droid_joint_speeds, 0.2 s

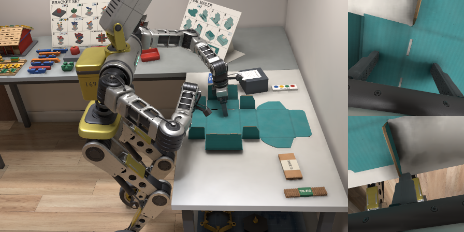R joints 73 41 -88 125 84 -91 84, 286 -120 42, -18 0 -98, -1 -100 0, 0. L joints 73 31 -87 97 67 -83 67, 465 102 16, 14 0 -99, -1 -100 0, 100. Torso joints 319. Base. Camera 422 -1373 1017, -11 81 -58, 99 8 -8

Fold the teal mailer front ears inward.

[0.03, -0.02, 0.03, -0.13, 0.05, -0.02, -0.11, 1.00, -0.02, -0.01, -0.01, -0.02, -0.01, 0.02, -0.01, 0.09, -0.002, 0.000, 0.000, 0.00]
